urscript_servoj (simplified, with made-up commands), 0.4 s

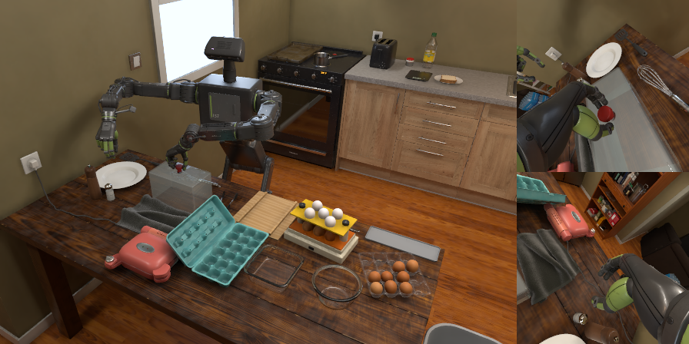R joints 105 71 -96 99 89 -61 12, 522 -350 1053, 0 0 -100, 95 30 0, 42, tips 15 18 125, 24 75 126, 7 75 126, -10 41 66, -22 40 59. L joints 93 14 -98 96 104 -47 -20, 393 -111 958, 0 1 -100, 10 99 1, 37, tips 15 -21 124, 24 -73 125, 6 -72 125, -10 -40 65, -21 -40 58. Torso joints 421. Base. Camera 1808 750 1910, -81 -27 -52, -32 95 1
right: servoj([1.8289, 1.2391, -1.6685, 1.7208, 1.5543, -1.0649, 0.2045])
right: rq_move(143)
right: set_thumb([0.015, 0.018, 0.125])
right: set_index([0.024, 0.075, 0.126])
right: set_middle([0.007, 0.075, 0.126])
right: set_ring([-0.010, 0.041, 0.066])
right: set_little([-0.022, 0.040, 0.059])
left: servoj([1.6296, 0.2406, -1.7189, 1.6676, 1.8157, -0.8197, -0.3439])
left: rq_move(157)
left: set_thumb([0.015, -0.021, 0.124])
left: set_index([0.024, -0.073, 0.125])
left: set_middle([0.006, -0.072, 0.125])
left: set_ring([-0.010, -0.040, 0.065])
left: set_little([-0.021, -0.040, 0.058])
set_torso([0.421])
set_base([0.000, 0.000, 0.0000])

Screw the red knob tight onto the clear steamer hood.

right: servoj([1.8267, 1.2377, -1.6697, 1.7206, 1.5517, -1.0618, 0.2061])
right: set_ring([-0.010, 0.041, 0.065])
left: servoj([1.7249, 0.2404, -1.8182, 1.8768, 1.2472, -0.7858, 0.6937])
left: rq_move(156)
left: set_thumb([0.014, -0.021, 0.124])
left: set_index([0.024, -0.072, 0.125])
left: set_ring([-0.010, -0.041, 0.065])
set_torso([0.423])
set_base([0.000, 0.000, -0.0002])
